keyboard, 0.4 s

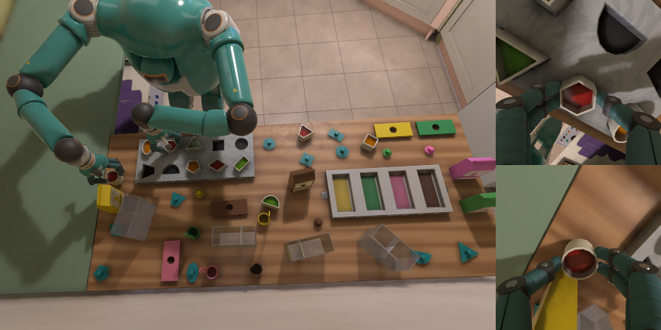R -558 933 322, 0 100 0, 79 0 61, 40, tips 0 -28 145, 12 28 147, -12 30 147. L -353 941 444, 2 100 2, -84 3 -54, 44, tips 0 30 145, 12 -31 147, -12 -31 147. Base. Camera 1841, -5 93 35, 100 6 0

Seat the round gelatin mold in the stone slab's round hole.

R> d12 r50 w35 q1 x15 L> r6 z25 thumb 0 13 0 index 0 -12 0 middle 0 -12 0
